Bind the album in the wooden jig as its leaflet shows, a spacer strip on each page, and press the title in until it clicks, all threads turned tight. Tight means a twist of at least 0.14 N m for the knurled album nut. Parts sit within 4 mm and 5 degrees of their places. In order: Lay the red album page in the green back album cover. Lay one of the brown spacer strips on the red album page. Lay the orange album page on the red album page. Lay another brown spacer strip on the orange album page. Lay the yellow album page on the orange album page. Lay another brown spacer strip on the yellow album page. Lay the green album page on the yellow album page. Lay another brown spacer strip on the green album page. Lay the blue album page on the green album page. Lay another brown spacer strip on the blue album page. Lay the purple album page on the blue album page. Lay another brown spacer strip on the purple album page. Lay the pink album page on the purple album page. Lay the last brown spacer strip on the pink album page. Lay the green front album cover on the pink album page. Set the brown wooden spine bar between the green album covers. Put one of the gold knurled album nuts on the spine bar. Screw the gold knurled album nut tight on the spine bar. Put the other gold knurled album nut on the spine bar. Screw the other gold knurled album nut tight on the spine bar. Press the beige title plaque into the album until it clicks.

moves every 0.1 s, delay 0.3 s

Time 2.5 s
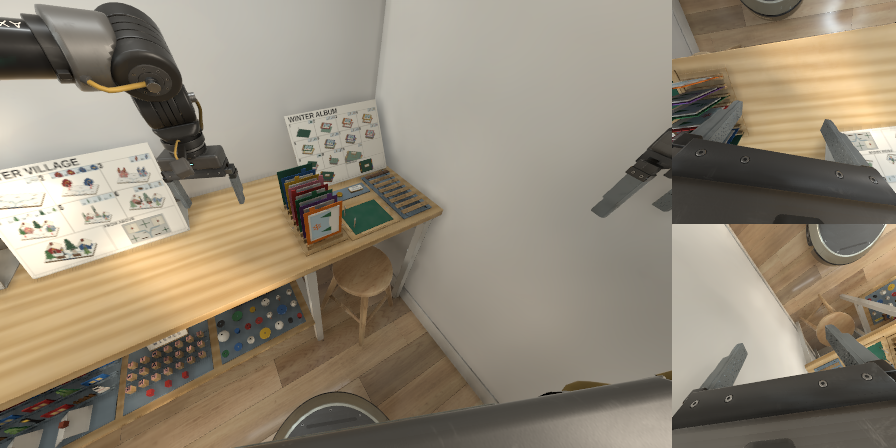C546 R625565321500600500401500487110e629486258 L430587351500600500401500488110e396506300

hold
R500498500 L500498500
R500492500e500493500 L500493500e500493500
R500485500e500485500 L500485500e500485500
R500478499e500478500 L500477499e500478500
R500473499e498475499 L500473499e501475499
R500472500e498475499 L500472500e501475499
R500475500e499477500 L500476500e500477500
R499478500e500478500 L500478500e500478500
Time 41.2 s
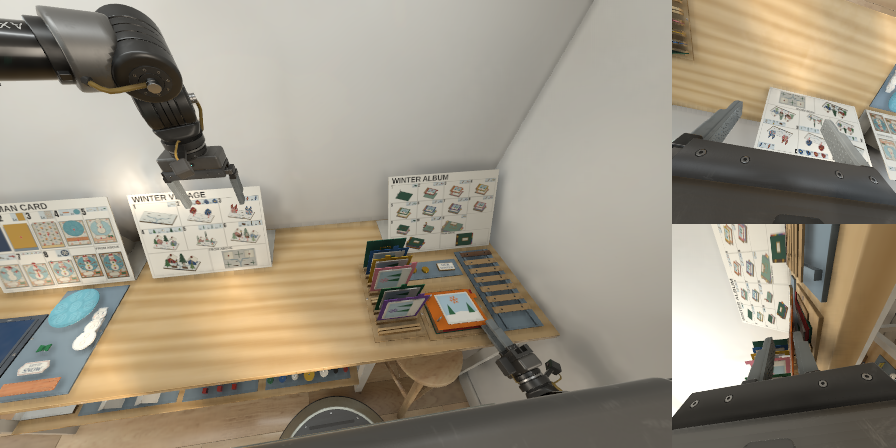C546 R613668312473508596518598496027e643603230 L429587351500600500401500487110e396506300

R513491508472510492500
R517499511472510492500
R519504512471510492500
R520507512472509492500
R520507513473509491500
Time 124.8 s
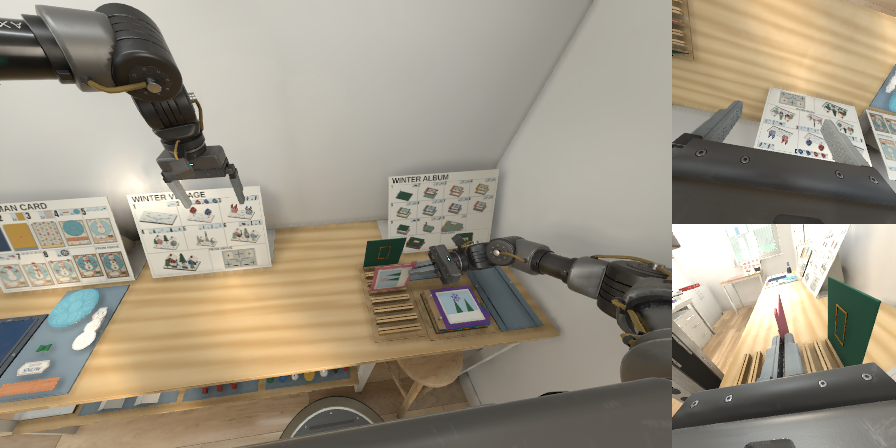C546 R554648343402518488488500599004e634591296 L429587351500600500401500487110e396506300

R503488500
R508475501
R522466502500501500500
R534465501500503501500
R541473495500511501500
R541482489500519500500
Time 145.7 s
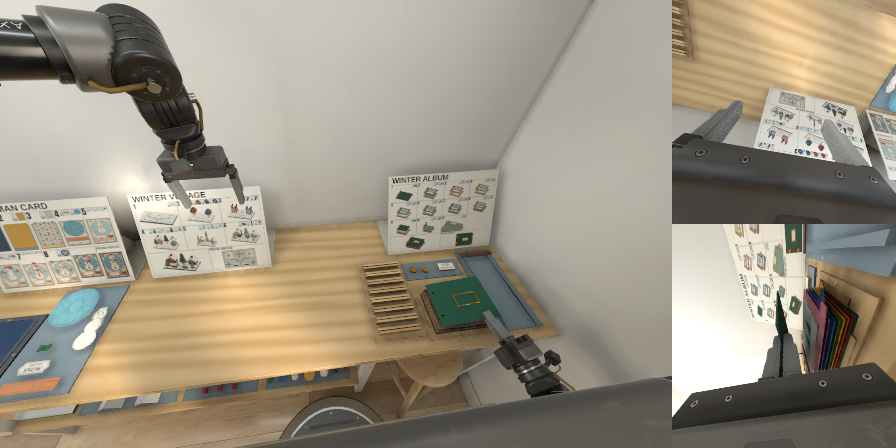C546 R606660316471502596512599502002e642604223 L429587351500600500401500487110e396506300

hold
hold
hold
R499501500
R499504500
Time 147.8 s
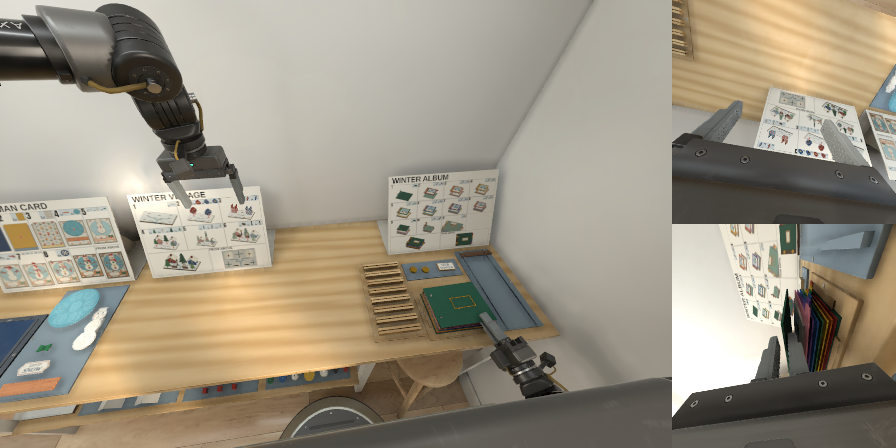C546 R606664316471502596516599502013e640606223 L429587351500600500401500487110e396506300

R522485487490503497500
R517475494483506495500
R511471504478508493500e537428541
R507481521475509492500e530434566
R509494536474509492500e518447574
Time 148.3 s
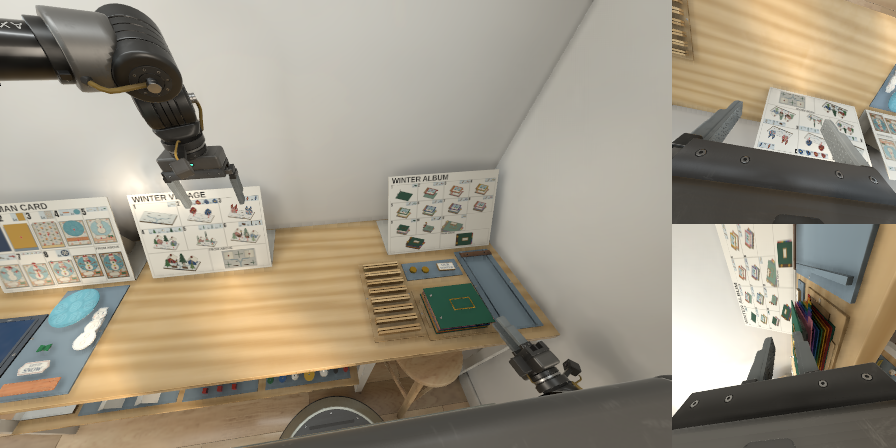C546 R615658311475516596519597488027e649590224 L429587351500600500401500487110e396506300

R511505548475509493500
R512510552476508493500
R511510546480507493500
R511508539483506494500
R510508534484506495500e497514506
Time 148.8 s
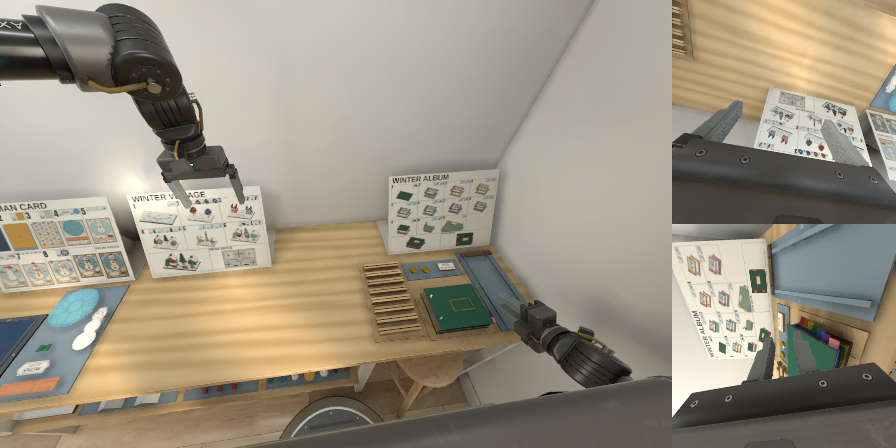C546 R620655329493557582525580446027e658566253 L429587351500600500401500487110e396506299

R510507534484505495500
R509508533484505495500
R509508533484505495500
R509508535483505495500
R508508537483506495500e466554549
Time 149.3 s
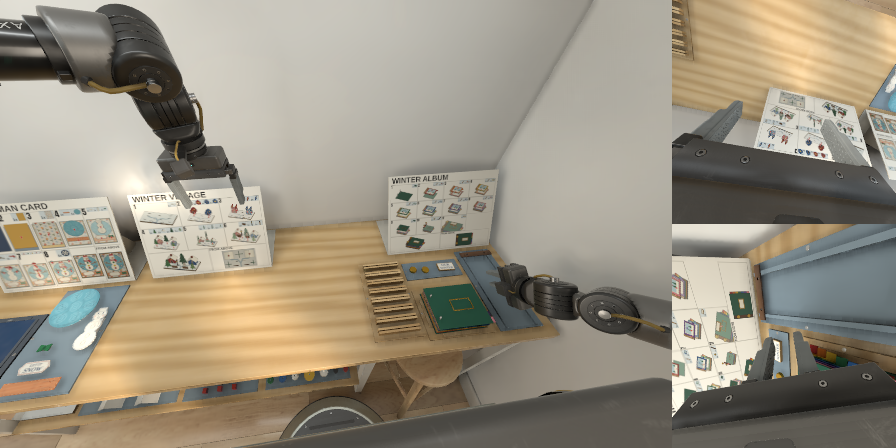C546 R625660348507577564525561425027e655576258 L429587351500600500401500487110e396506300

R508509538482506495500e456550559
R508510540481506494500e448538570
R508509541480506494500e446516578
R507510535480506494500
R509510528481505494500
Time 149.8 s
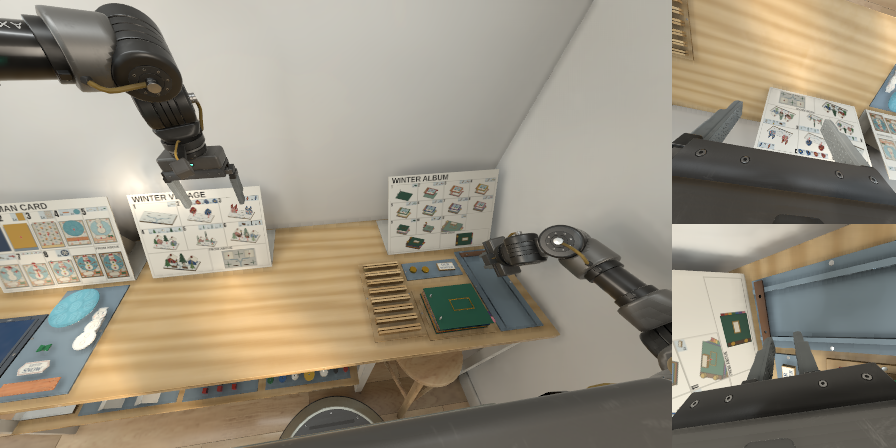C546 R630664367519590538520534408027e637600282 L429587351500600500401500487110e396506300

R510509522483505494500
R509507513488504496500
R507505506492503497500
R506504501495502497500
hold
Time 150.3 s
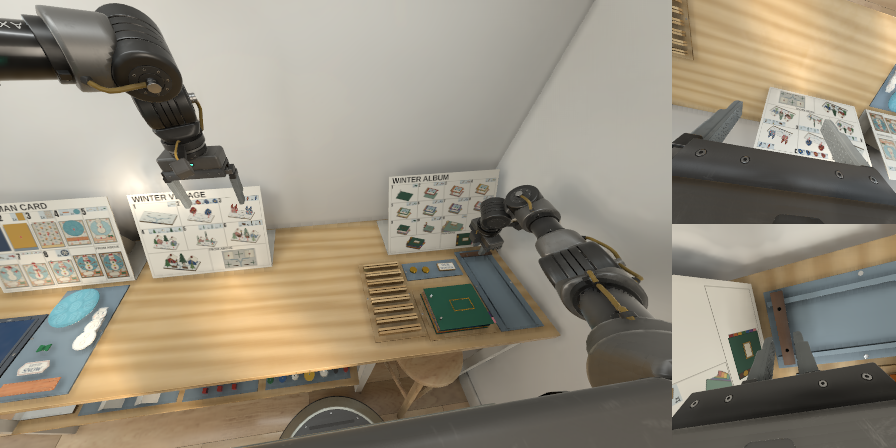C546 R634668381528596509514505401027e616593313 L430587351500600500401500487110e396506300

R502501500
hold
hold
hold
hold
R500510500
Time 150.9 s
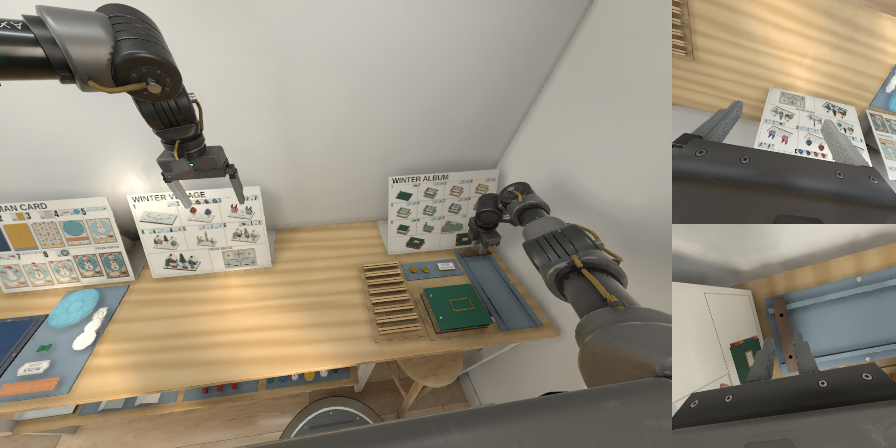C546 R635669381531595504512500401027e612591317 L429587351500600500401500487110e396506300

R500519500
R500521499
R500515500
R500509500
R499505500500500500473
hold
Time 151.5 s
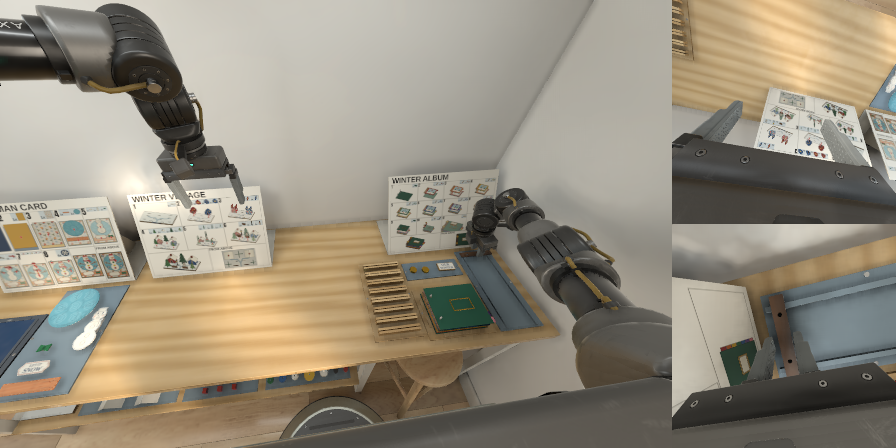C546 R635675381531595504512500401027e610593317 L429587351500600500401500487110e396506300

hold
hold
R501498499
R501487499
R498476498500498500500
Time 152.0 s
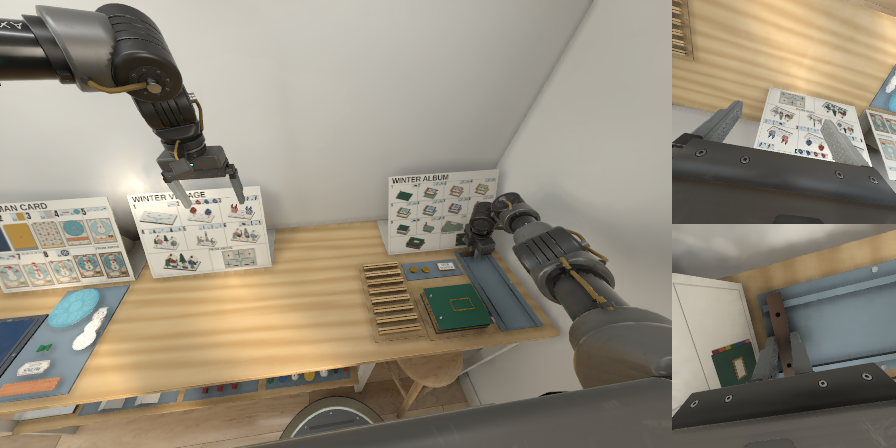C546 R635677381531595504512500401019e609593317 L429587351500600500401500487110e396506300

R490471489500491500500
R483472480500484500500
R483479482501484500500e527496481
R487491484499489500500e523481491
R490500484498492501500e519480494
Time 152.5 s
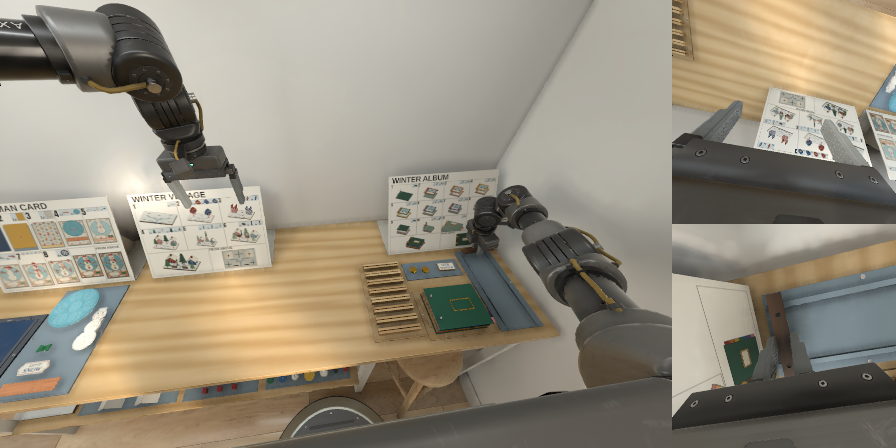C546 R633668379531595507520501402019e617594311 L430587351500600500401500487110e396506300

R491502485498492501500e515490492
R491500488499492501500e512495491
R492499488499492501500e510497492
R491499489500492500500e510496492
R487498484500488500500e515493488
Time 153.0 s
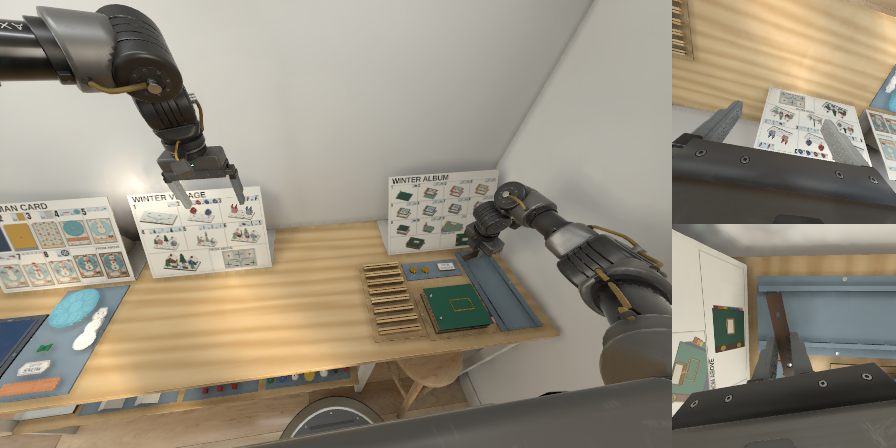C546 R627665371529595512538500407019e626588306 L430587351500600500401500487110e396506300

R477497474500480500500e521487483
R470496465499474500500e526480480
R466496460499471501500e524478481
R466496458499471501500e521480482
R466496458499470501500e518486481
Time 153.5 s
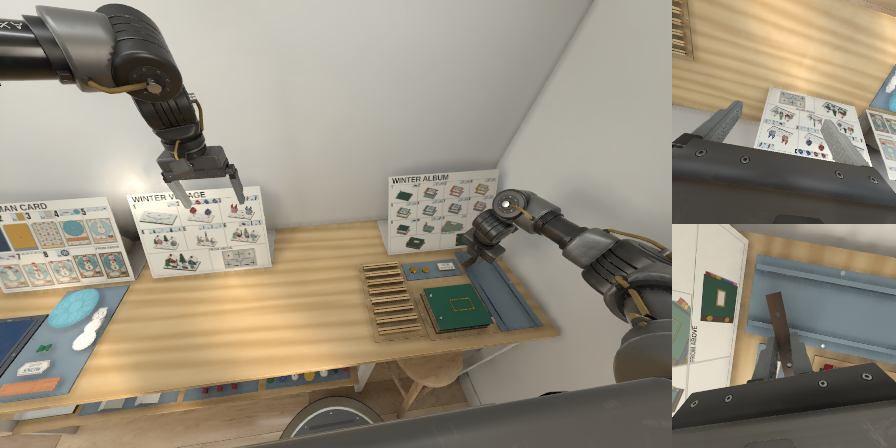C546 R619664362526595519559500419019e635583299 L429587351500600500401500487110e396506300

R465496458499470501500
R465496459500470500500
R464497460500470500500
R463498462500470500500
R460501467500472501500
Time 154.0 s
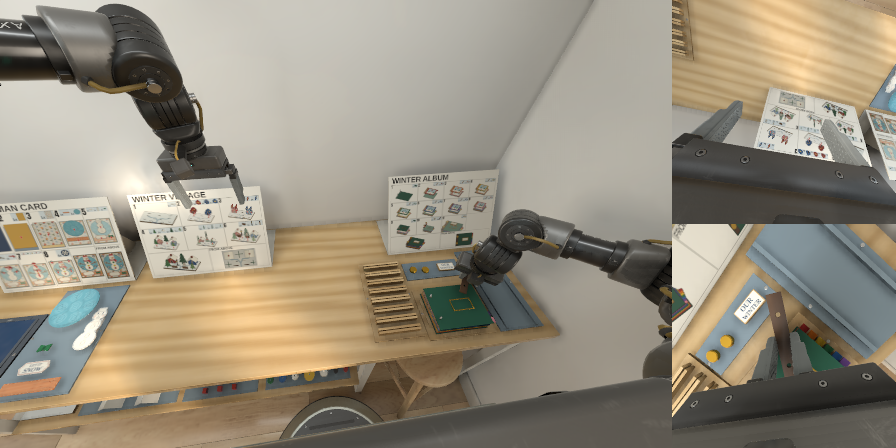C546 R602662342513595528591500458019e643578291 L429587351500600500401500487110e396506300

R456506476499475501500
R460508486499481500500
R472507493500489500500
R484504497500494500500
R492502499
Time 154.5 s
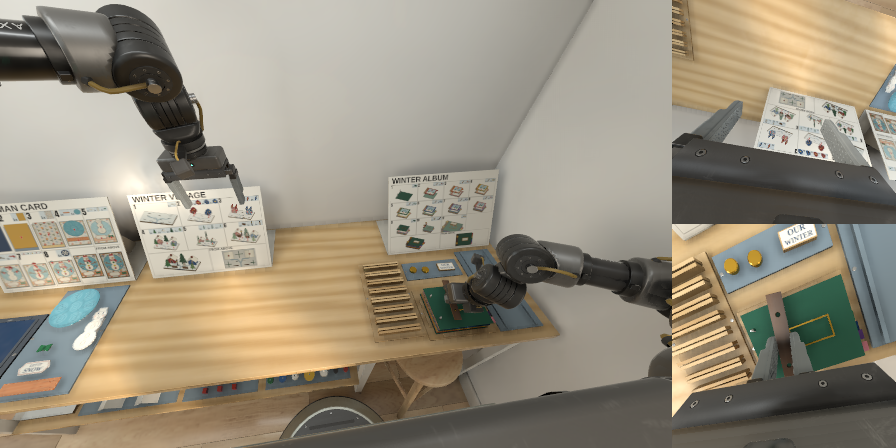C546 R582663326499595531600500504019e640583292 L429587351500600500401500487110e396506300

R497501499
hold
hold
hold
R500501500
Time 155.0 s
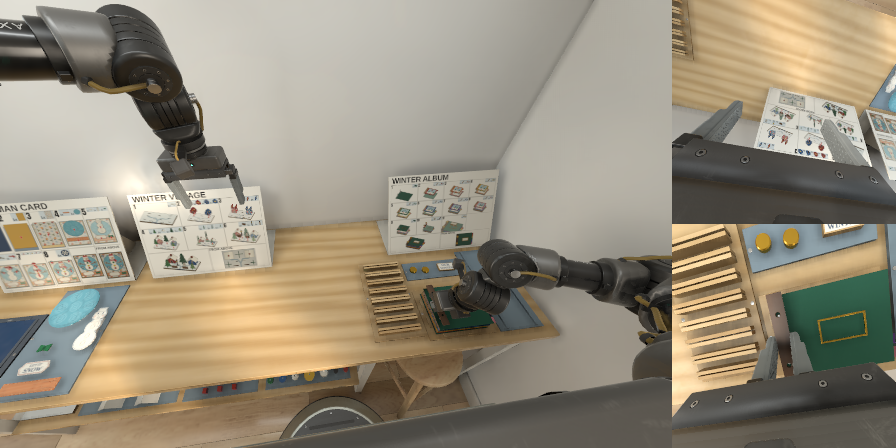C546 R576664325496595531599500512019e638585294 L429587351500600500401500487110e396506300

R500503500
R499505500
R499505500
R500506500
R500506500
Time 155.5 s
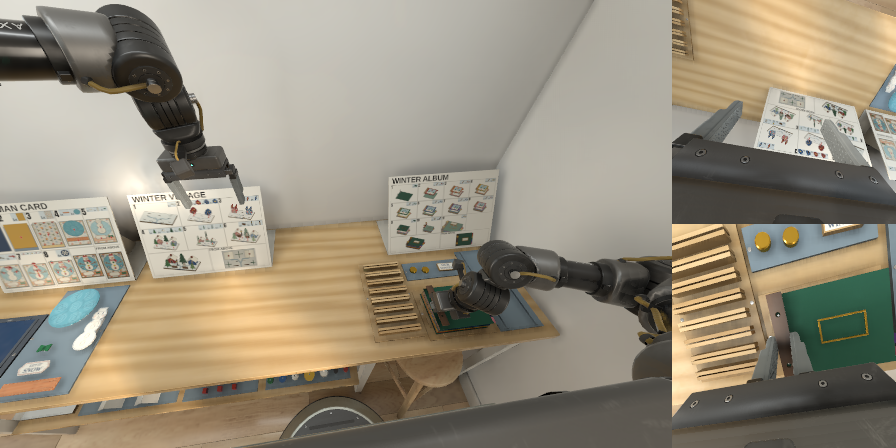C546 R576665325496595531599500512019e638586294 L429587351500600500401500487110e396506300

R500504500
R500502500
hold
hold
hold
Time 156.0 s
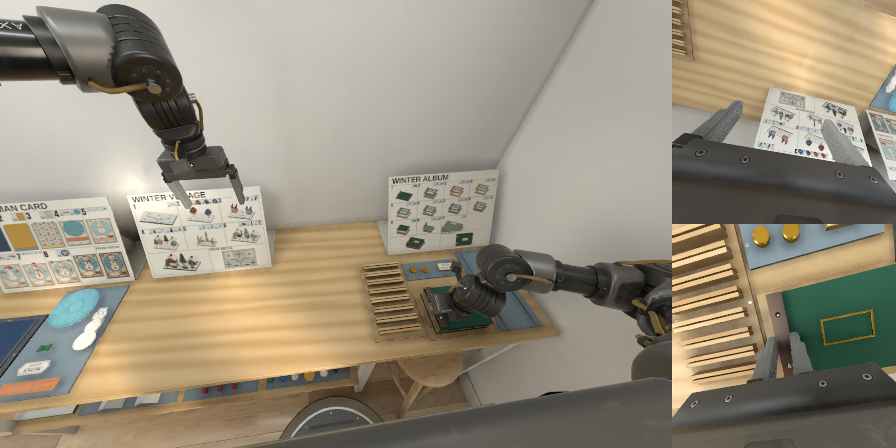C546 R576668325496595531599500512019e638587293 L429587351500600500401500487110e396506300

hold
R500499500500500500510
R500499500500500500507
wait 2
R500499500500499500511
R499493501499494499500
R499485505498488498500
